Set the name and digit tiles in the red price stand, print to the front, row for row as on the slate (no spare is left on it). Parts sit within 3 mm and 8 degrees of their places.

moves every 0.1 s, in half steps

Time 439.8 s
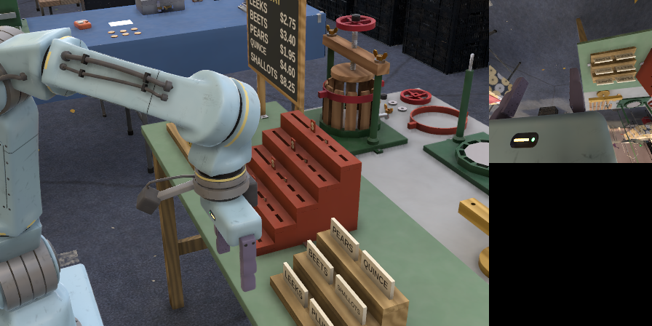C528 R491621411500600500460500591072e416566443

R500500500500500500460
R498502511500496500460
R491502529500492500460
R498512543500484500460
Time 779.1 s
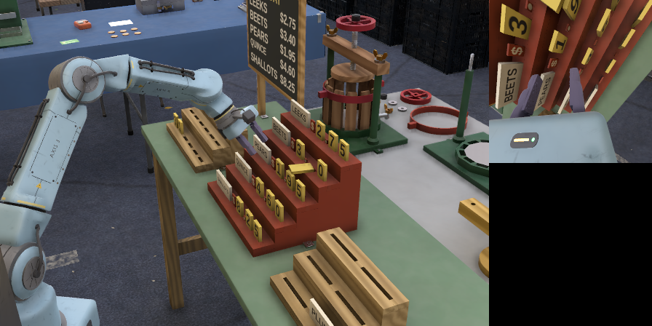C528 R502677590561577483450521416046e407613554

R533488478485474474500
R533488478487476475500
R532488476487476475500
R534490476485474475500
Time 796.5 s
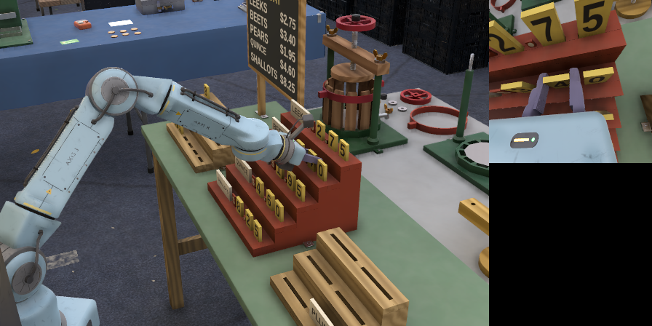C528 R541677576582547533538499408033e427616545

R500508500
hold
hold
R500504500500500500510
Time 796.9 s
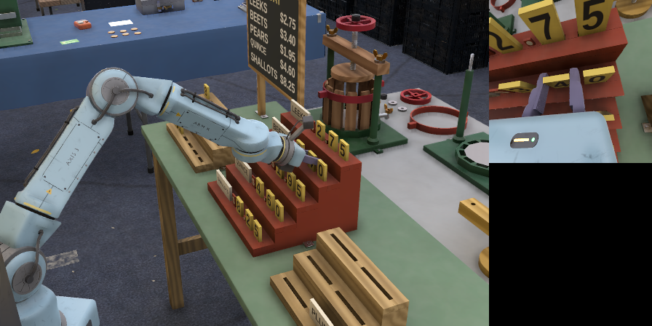C528 R541678576582547533538499408033e427617546

R500504500500500500507
hold
hold
hold
hold
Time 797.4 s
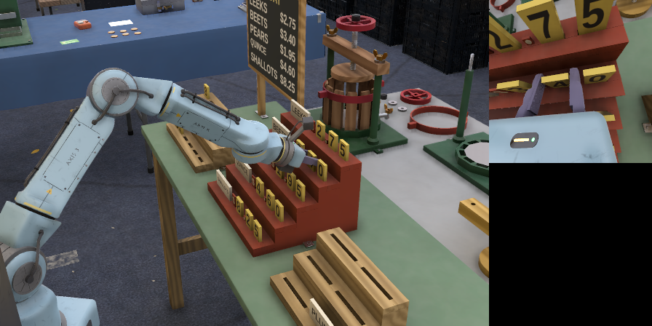C528 R541678576582547533538499408040e427617546

R501470497
R501442496
R489428491
R473432490
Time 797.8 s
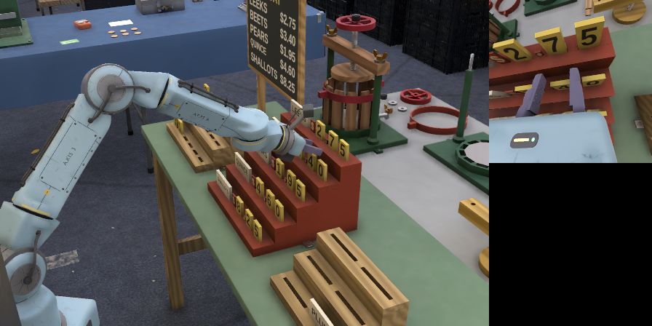C528 R540668575582547533538499408040e426610539

R447434482
R430440473500500500532
R433452478
R454468482
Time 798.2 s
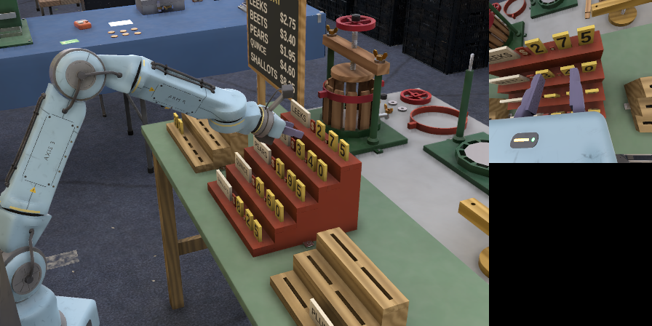C528 R527655571582547534538499408046e414599530

R478486491499502503500
hold
hold
hold
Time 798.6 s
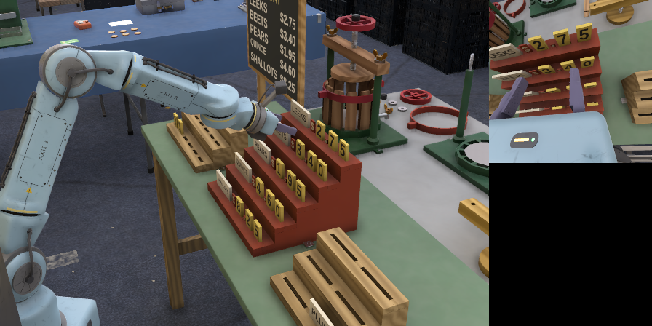C528 R525653570582548533538499407072e412596527

hold
hold
hold
hold
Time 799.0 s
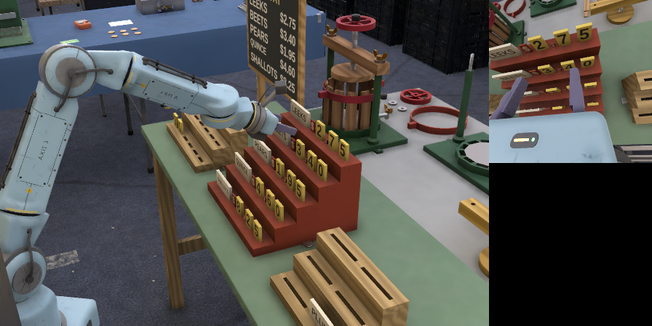C528 R524653570582548533537499407072e412596527

hold
hold
hold
hold
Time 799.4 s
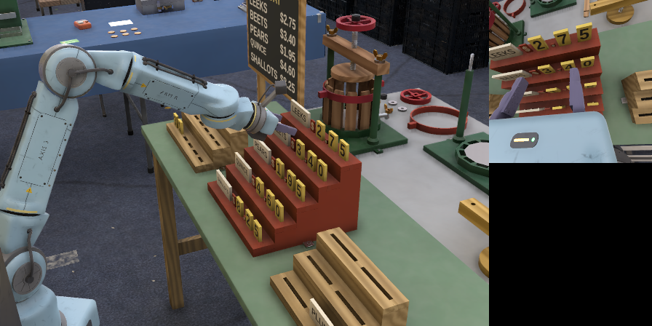C528 R525653570582548533537499407072e412596527

done
